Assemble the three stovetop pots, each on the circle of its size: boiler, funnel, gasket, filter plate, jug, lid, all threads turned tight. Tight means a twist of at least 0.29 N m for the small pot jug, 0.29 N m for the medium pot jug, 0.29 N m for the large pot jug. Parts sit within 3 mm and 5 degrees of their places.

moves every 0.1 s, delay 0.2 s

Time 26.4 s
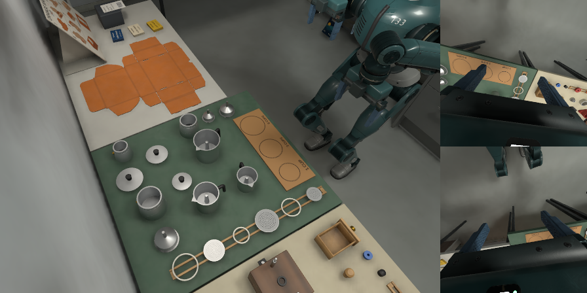C555 R592659488500600500551500414110e572618560 L597662392499600500551501414110e671622397

hold
R500498500 L500498500
R500492500e500492500 L500492500e500492500
R500484500e500484500 L500484500e500484500
R500478500e500479500 L500478500e500479500
R500474500e501478500 L500474500e499477501
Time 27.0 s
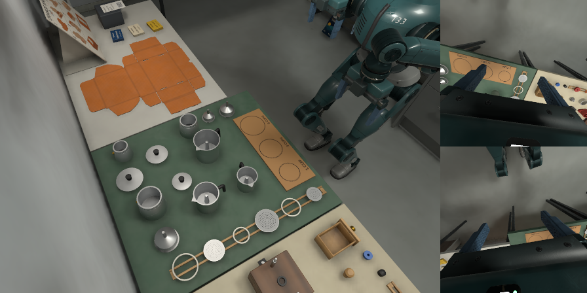C555 R592655488500600500551500414110e572614560 L597658392499600500551501414110e671619397

R500476500e501478500 L500476500e499478501
R500480500e500480500 L500480500e500480500
R500480500e500480500 L500480500e500480500
R500480500e500480500 L500480500e500480500
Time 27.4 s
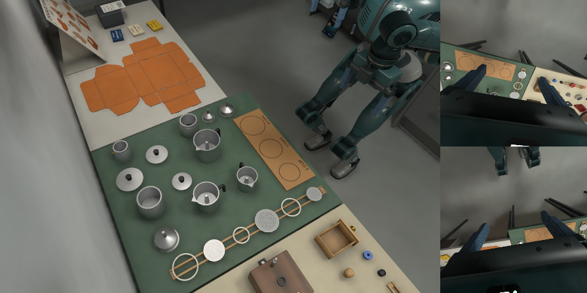C555 R592645488500600500551500414110e572605560 L597648392499600500551501414110e670609397

R500481500e500480500 L500480500e500480500
R500481500e500480500 L500481500e500480500
R500481500e500480500 L500481500e500480500
R500483500e499482500 L500484500e501482499
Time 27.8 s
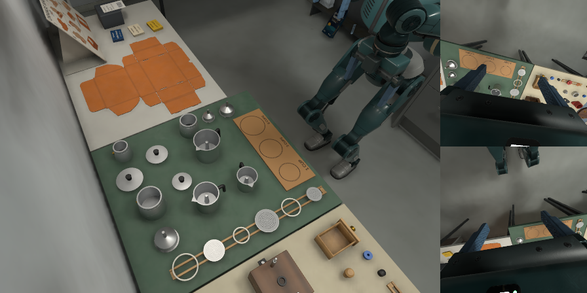C555 R592636488500600500551500414110e572596560 L597639392499600500551501414110e670601397

R500489500e498485501 L500489500e501485498
hold
hold
hold
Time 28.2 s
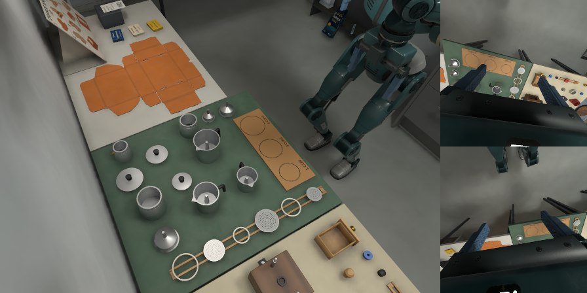C555 R592632488500600500551500414110e571590560 L597634392499600500551501414110e671595396

hold
hold
B501500500
B507502500
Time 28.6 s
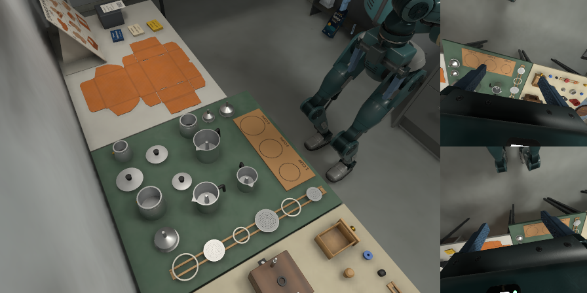C555 R592632488500600500551500414110e572590560 L597634392499600500551501414110e671595397

B516506499
B525509499
B533512498
B542514498
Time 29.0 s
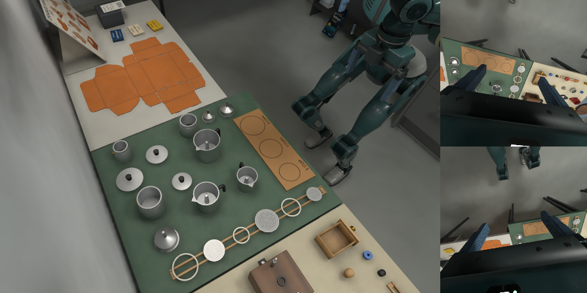C555 R588632483500600500550500414110e568590555 L593634388499600500551501414110e666595392

B548517498
B554519498
B559520497
B562521497
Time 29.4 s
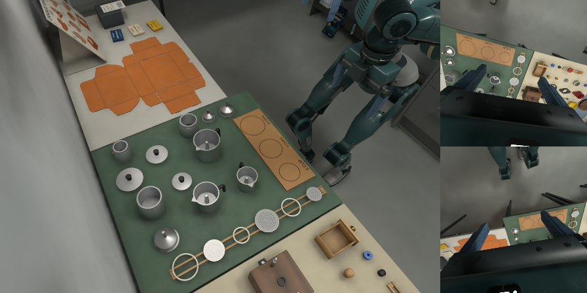C555 R576632470500600500550500413110e558590544 L580634374499600500551501414110e656595380

B564522497
B564522497
B564522497
B562522497
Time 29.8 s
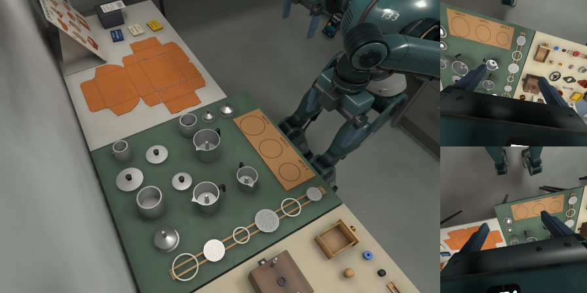C555 R555632446500600500549500413110e535590518 L557634350499600500550501413110e631595353

B559521497
B555519497
B549517498
B542515498
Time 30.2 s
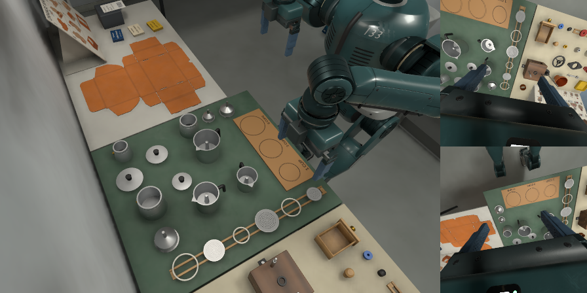C555 R536632426500600500548500412110e517590498 L538634330499600500549501413110e612595332

B535512498
B526509499
B517506499
B509503500
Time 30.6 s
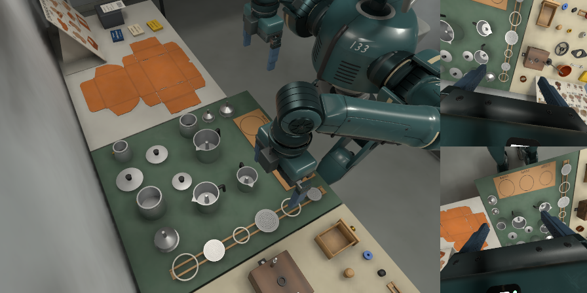C555 R525632414500600500548500412110e506590486 L526634318499600500548501413110e600595320

hold
hold
hold
hold
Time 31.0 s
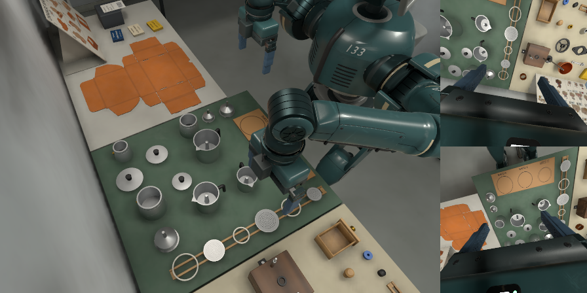C555 R523632412500600500548500412110e505590485 L525634317499600500548501413110e599595318

hold
hold
L499500502501500501500
L496502504502499502500
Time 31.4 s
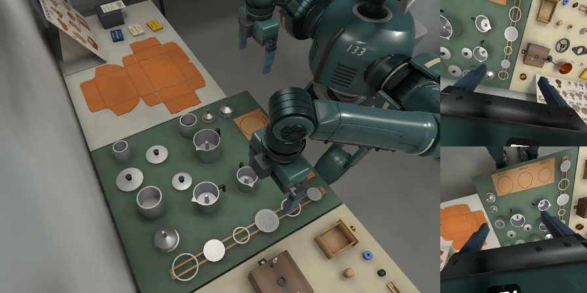C555 R523632412500600500548500412110e505590485 L525634317499600500548501413110e599595318

L493504508504497503500
L491505512506496504500
L488506516508494506500e501501499
L485506519510492507500e501501499
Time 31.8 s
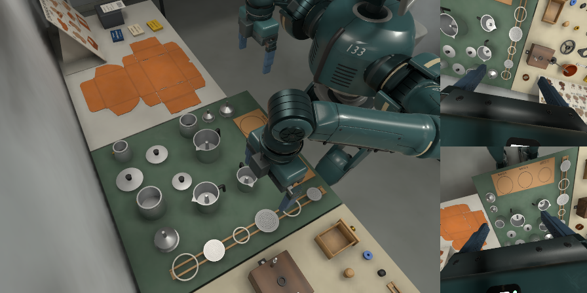C555 R523632412500600500548500412110e505590485 L522635320495600506551508415110e599596318

L483505524513491508500e501504497
L481505528516489508500e501506496
L479503531518487508500e501507496
L478500534521485508500e502507495
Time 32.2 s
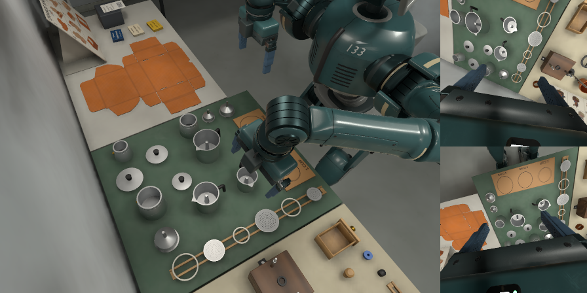C555 R523632412500600500548500412110e505590485 L515638330482596523561529426110e599597317

L477497536525483507500e503508495
L476492536528480506500e503509495
L476488535531478504500e503510494
L476484533534476502500e503510494
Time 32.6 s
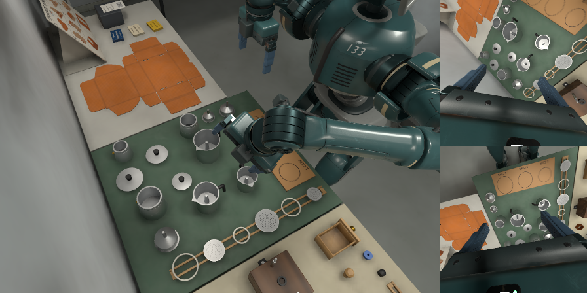C555 R523632412500600500548500412110e505590485 L505636345463580548571557459110e600601315

L476480529537474499500e503510494
L476478522540473496500e503511494
L476476514543473493500e504511494
L477478505546472490500e504512494
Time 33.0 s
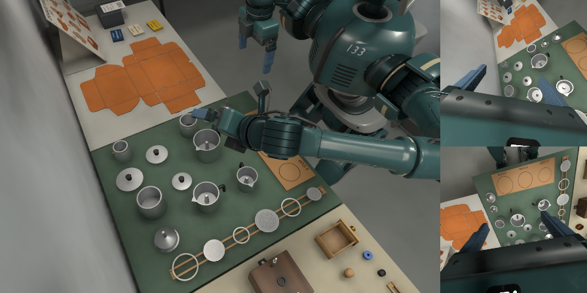C555 R523632412500600500548500412110e505590485 L496629357445553564576563513110e600604313

L478481496547471488500
L479486488549470485500
L480491481552470483500
L481498474555470481500
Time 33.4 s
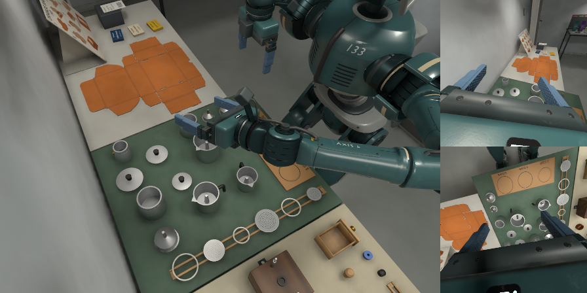C555 R523632412500600500548500412110e505590485 L485620357420516558559508580110e602609310

L484505471557471479500
L488512470558472479500
L492520472558472479500
L497527475557472480500e496511499
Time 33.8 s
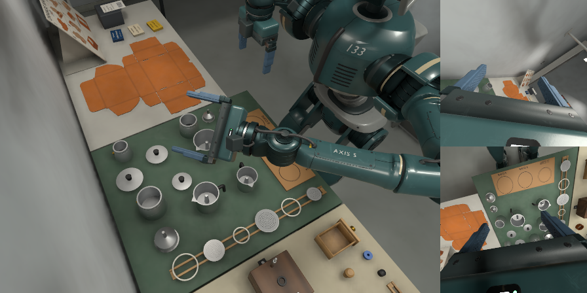C555 R523632412500600500548500412110e505590485 L478622345404507527513427567110e603615309

L502533479555473480500
L508538483554472480500
L514543487549471480500
L520547493546471480500e498509499
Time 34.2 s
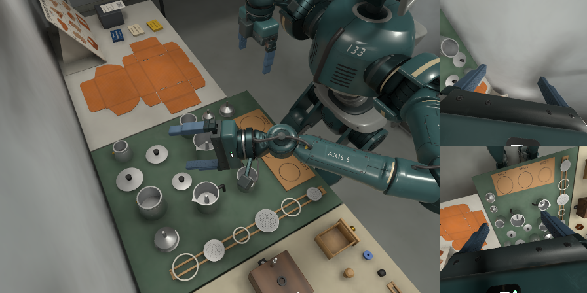C555 R523632412500600500548500412110e505590485 L479636336404527499473405486110e601620308

L526548498543470479500
L531546503539470478500
L535543507535470478500
L538538510530472479500
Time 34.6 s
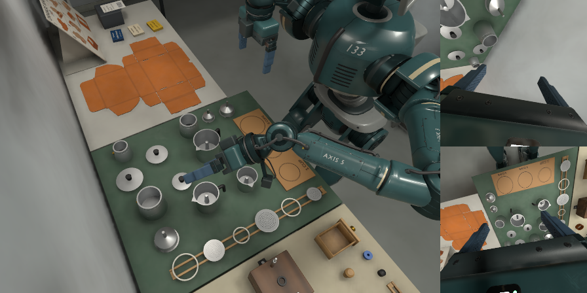C555 R523632412500600500548500412110e505590485 L490656334421561488471447420110e600624308

L540534513526473479500e498509500
L541529514521474479500e497510500
L540524514518476479500e498507500
L539520514515478480500e498507500
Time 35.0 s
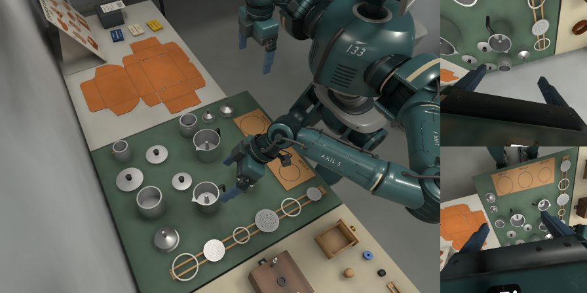C555 R523632412500600500548500412110e505590485 L507671340450586490500488401110e600627308

L537515513511480482500e497507501
L535511511508482483500e499504500
L531508510506485485500e499506500
L526505509505488487500
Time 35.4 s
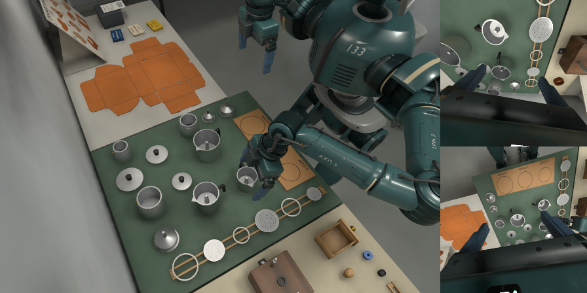C555 R523632412500600500548500412110e505590485 L524679345478597496530503405110e599630308

L523504507504490488500
L519501505502492490500
L514500504501494493500
L509500503501496495500
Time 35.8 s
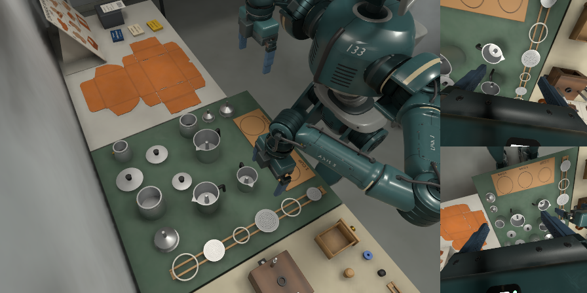C555 R523632412500600500548500412110e505590485 L534680348496600499545501411110e599631308

L505501501e499505500
Le500505500
hold
hold
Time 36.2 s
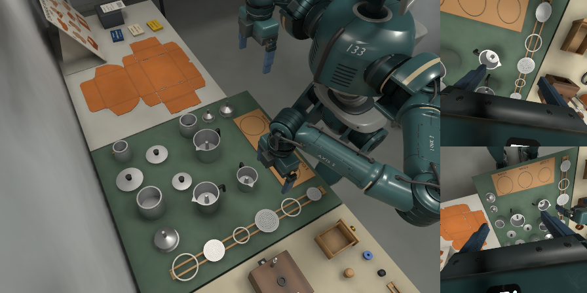C555 R523632412500600500548500412110e505590485 L537680349500600500548500412110e599632308

R483510504499503502460
R465520509498507504460
R453527513498509505460
R449530513498510506500
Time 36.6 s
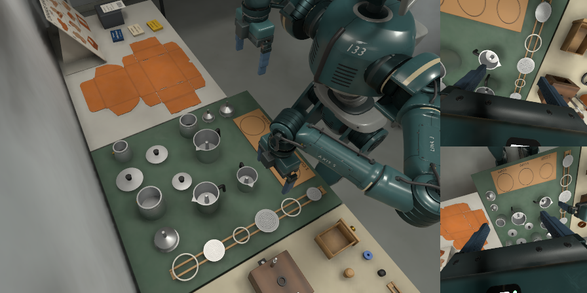C555 R516636414497600498543500410099e503593488 L537680349500600500548500412110e599632308

R447531513497510506500e495519522
R446531514497510506500e496518521
R446531515498510507500e496518517
R447531514499510507500e496517513
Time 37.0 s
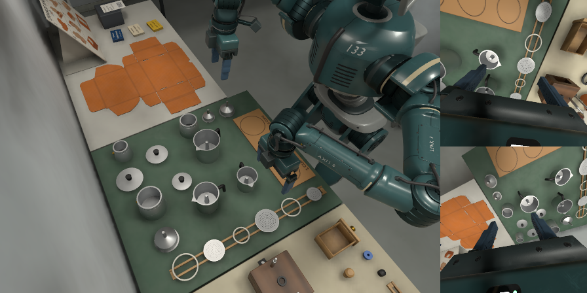C555 R493649420488599496530499404068e500602498 L537680349500600500548500412110e599632308

R447531513499510507500 L500500500
R446530514498510507500
R446531515499511507500
R447531514499511507500
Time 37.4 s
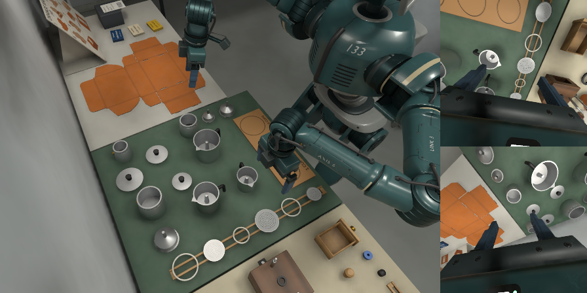C555 R470663426478598497515500401068e498609502 L537680349500600500548500412110e599632308

R447531514499510508500
R447531514500510508500
R447532514500510507500
R447532514500510507500e494513485
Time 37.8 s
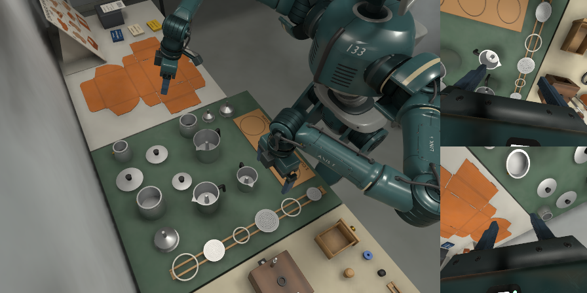C555 R447677433468595500499500400068e496617501 L537680349500600500548500412110e599632308

R447532514500510507500
R448533514501510507500
R450534514501510507500
R453534513501510507500
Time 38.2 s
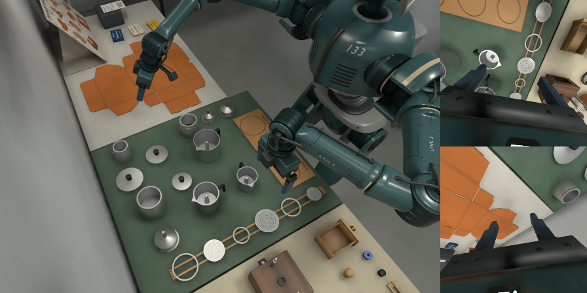C555 R425691440460591507484501401068e493624493 L537680349500600500548500412110e599632308

R464529509501507506500
R476522505500504504500
R488511501
hold
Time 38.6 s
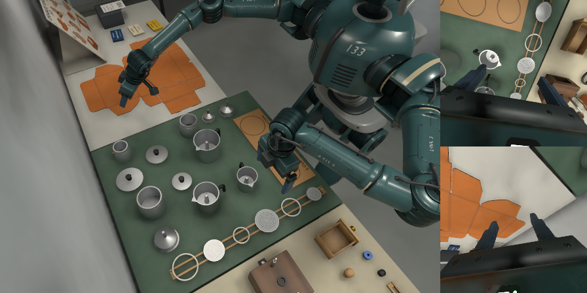C555 R409704445455588513474500404068e492635481 L537680349500600500548500412110e599632308

R500500499
hold
B499500501
B499500511
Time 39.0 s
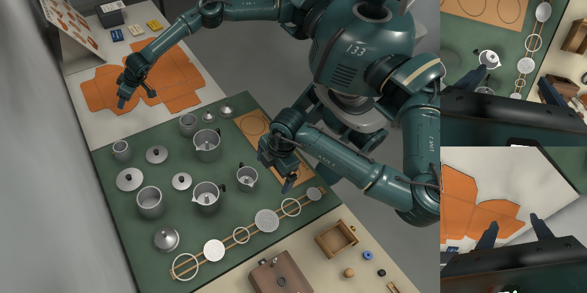C555 R408705445454588512474500404068e492636480 L537680349500600500548500412110e599632308

B500500527
B501500545
B500500556
B500500560
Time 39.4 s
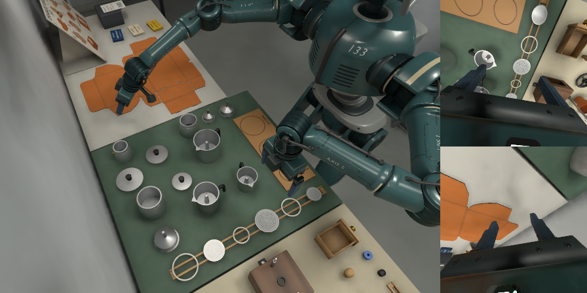C555 R408705430453588509481500402068e489636472 L543680344500600500554500416110e609632307

B500500553
B500500540
B500500523
hold
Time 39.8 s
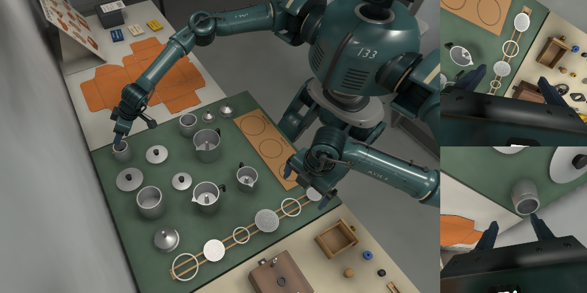C555 R412704400452588502495500400068e486636456 L558680336500600500566500425110e626632308

hold
hold
hold
hold
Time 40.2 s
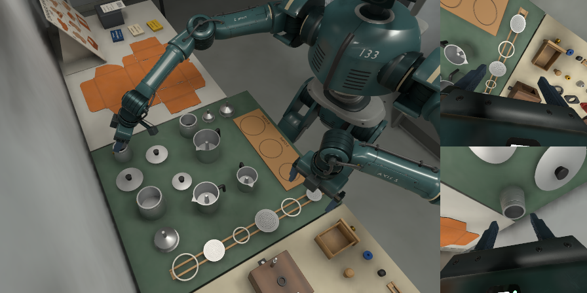C555 R412705396452588501498500400068e485636451 L560680335500600500568500427110e631632309

R500510498
R501519496
R501520497
R500514499
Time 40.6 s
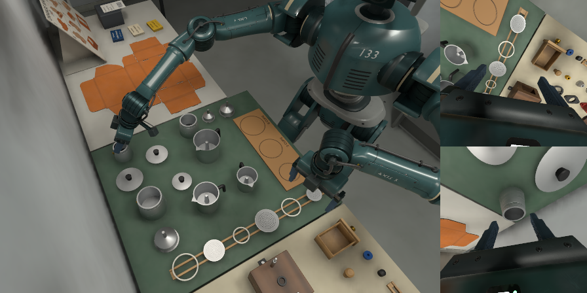C555 R412709395452588501498500400068e486638449 L560680334500600500568500427110e631632309

R500508500
hold
hold
R500500500500500500475
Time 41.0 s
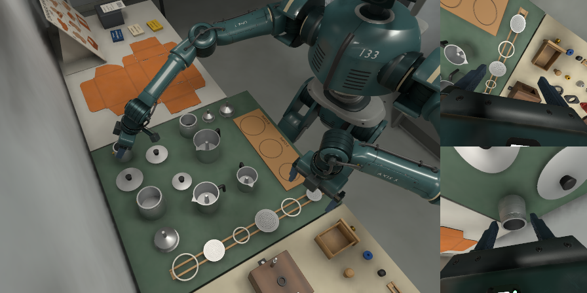C555 R412713394452588501498500400068e486641448 L560680334500600500568500427110e631632309

hold
hold
hold
hold
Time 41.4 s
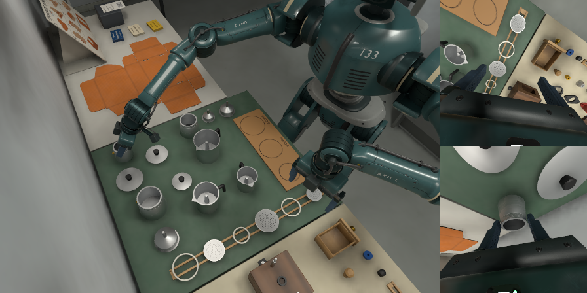C555 R412712394452588501498500400053e486641448 L560680334500600500568500427110e631632309

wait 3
R504480500
R509461500500499500500
R520453499500496500500
R534458498500492500500
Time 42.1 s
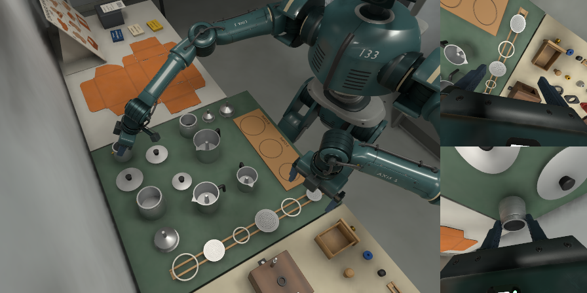C555 R414707394452588501498500400051e485635451 L560680334500600500568500427110e631632309

R545465498500485500500
R554472497500479500500
R559479496500477500500
R562485495500476500500
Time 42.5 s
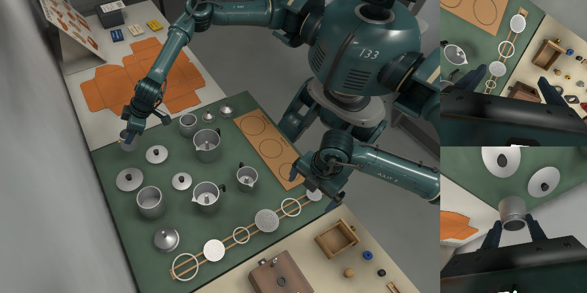C555 R430691393452588493515500401051e483623468 L560680334500600500568500427110e631632309

R564489495500476499500
R563492496500476499500e503492520
R564494496500475500500
R565497496500475500500
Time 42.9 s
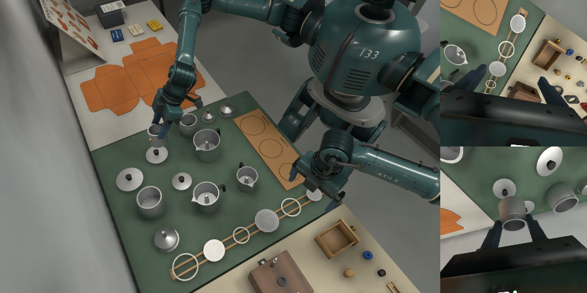C555 R453685392457588479544500410051e484620477 L560680334500600500568500427110e631632309

R565499496500476500500
R565499496500476500500
R565499496500476499500
R566501496500475499500e500495489
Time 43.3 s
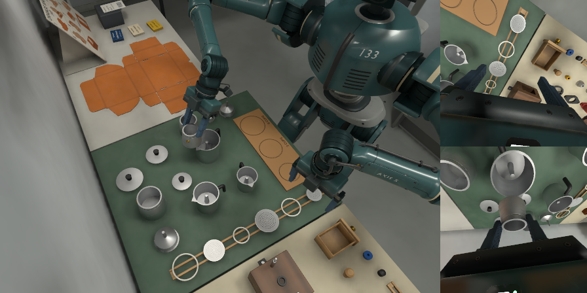C555 R484684390469588463576500435051e485618482 L560680334500600500568500427110e631632309

R566504497500475500500e499494484
R565505497500476500500
R564509498500476499500
R562513498500476499500
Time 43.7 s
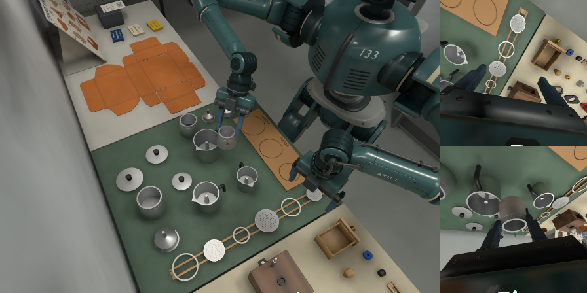C555 R513685389484588455594500467051e484617475 L560680334500600500568500427110e631632309

R546517499500483500500
R529520499500491500500
R513514499
hold
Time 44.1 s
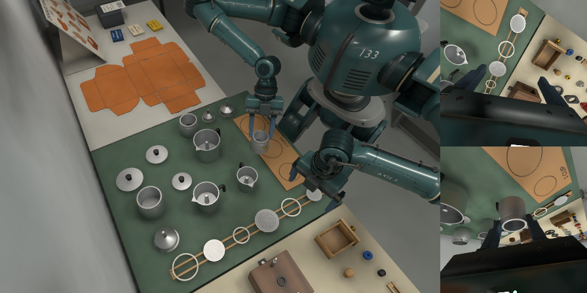C555 R536691388498588452600500495051e484621462 L560680334500600500568500427110e631632309

hold
R500500500
R500500500
B500500497
B500500485
